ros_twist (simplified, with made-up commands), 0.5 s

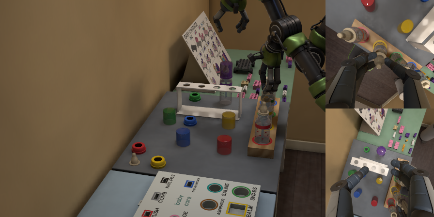R 542 -198 344, 16 -38 -91, -92 -38 0, 50, tips 0 -34 146, 12 33 147, -12 33 147. L 386 -41 186, 6 5 -100, 50 -87 -2, 16, tips 0 18 145, 12 -14 147, -12 -15 145. Base. Camera 285 1402 831, 28 -85 -45, -96 -29 -5

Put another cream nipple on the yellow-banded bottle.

right_twist: {linear: {x: 0.000, y: 0.000, z: 0.000}, angular: {x: 0.00, y: 0.00, z: 0.00}}
right_gripper: {position: 0.050}
right_thumb: {thumb_x: 0.000, thumb_y: 0.000, thumb_z: 0.000}
right_index: {index_x: 0.000, index_y: 0.000, index_z: 0.000}
right_middle: {middle_x: 0.000, middle_y: 0.000, middle_z: 0.000}
left_twist: {linear: {x: 0.000, y: -0.005, z: -0.055}, angular: {x: 0.06, y: 0.04, z: 0.00}}
left_gripper: {position: 0.001}
left_thumb: {thumb_x: 0.000, thumb_y: 0.000, thumb_z: 0.000}
left_index: {index_x: 0.000, index_y: 0.000, index_z: 0.000}
left_middle: {middle_x: 0.000, middle_y: 0.000, middle_z: 0.000}
cmd_vel: {linear: {x: 0.000, y: 0.000}, angular: {z: 0.000}}
